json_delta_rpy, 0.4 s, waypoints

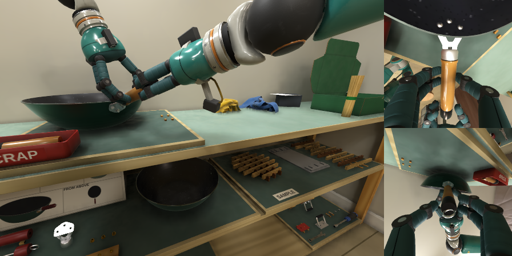R 434 266 930, 16 93 -33, -98 10 -19, 37, tips 0 -27 145, 12 27 146, -12 26 146. L 447 356 907, 20 -36 -91, 96 -10 24, 21, tips 0 20 145, 12 -18 146, -12 -18 146. Base. Camera 177 43 942, 85 44 -30, 46 -89 0

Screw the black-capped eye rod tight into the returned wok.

{"right": {"position": {"x": 0.0, "y": -0.5, "z": 0.8}, "rotation": {"roll": -19.8, "pitch": -44.6, "yaw": 25.9}, "grip": 0.22, "thumb": {"thumb_x": 0.0, "thumb_y": 4.0, "thumb_z": 0.0}, "index": {"index_x": 0.0, "index_y": -4.0, "index_z": 0.0}, "middle": {"middle_x": 0.0, "middle_y": -4.0, "middle_z": 0.0}}, "left": {"position": {"x": -0.1, "y": -0.5, "z": 0.2}, "rotation": {"roll": 0.0, "pitch": 0.0, "yaw": 0.1}, "grip": 0.05, "thumb": {"thumb_x": 0.0, "thumb_y": -35.4, "thumb_z": -20.0}, "index": {"index_x": 0.0, "index_y": 29.0, "index_z": -14.0}, "middle": {"middle_x": 0.0, "middle_y": 32.3, "middle_z": -16.9}}, "base": {"forward": 0.1, "left": -0.1, "turn_left": 0.0}}
